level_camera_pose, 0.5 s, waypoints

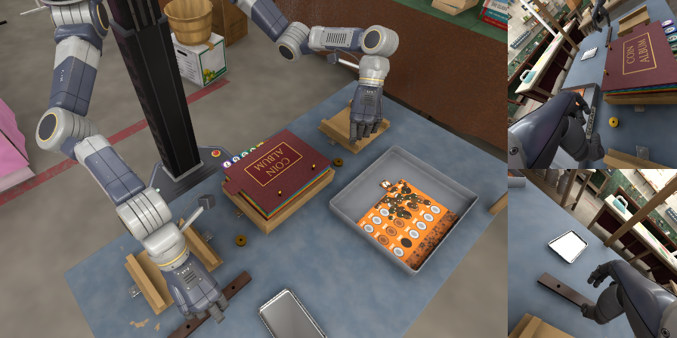R -103 657 190, 0 100 0, 66 0 -75, 39, tips 15 20 124, 24 74 125, 6 74 125, -10 40 66, -22 39 60. L 252 620 601, 0 100 0, 23 0 97, 23, tips 17 -20 106, 16 -74 107, 6 -43 74, -10 -40 66, -22 -39 60. Base. Camera 727, -2 79 62, 100 2 0
R474664297500600500566500425039t500500500i500500500m500500500r500500500l500500500 L563655400500600500523500597023t500500500i500500500m500500500r500500500l500500500 B500500500

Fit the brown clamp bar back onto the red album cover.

R474678296500600500569500427039r500500499 Lm500500501l501500500
